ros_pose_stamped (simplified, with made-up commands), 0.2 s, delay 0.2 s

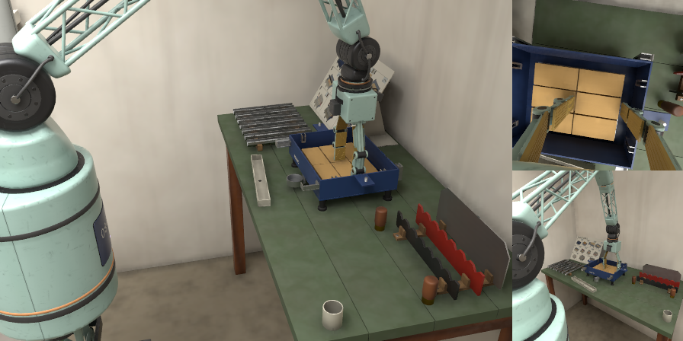R 794 238 86, 0 4 -100, 6 -100 -4, 115. Base. Camera 337 -987 795, 13 86 -49, 99 -17 -3
pose: {position: {x: 0.7939, y: 0.2385, z: 0.0865}, orientation: {x: -0.999, y: -0.029, z: 0.001, w: 0.021}}
gripper: {position: 0.1154}
base: {forward: 0.0000, left: 0.0000, turn_left: 0.000}

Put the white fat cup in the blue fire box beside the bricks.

pose: {position: {x: 0.7934, y: 0.2382, z: 0.1024}, orientation: {x: -0.999, y: -0.028, z: 0.001, w: 0.021}}
base: {forward: 0.0001, left: -0.0001, turn_left: 0.000}
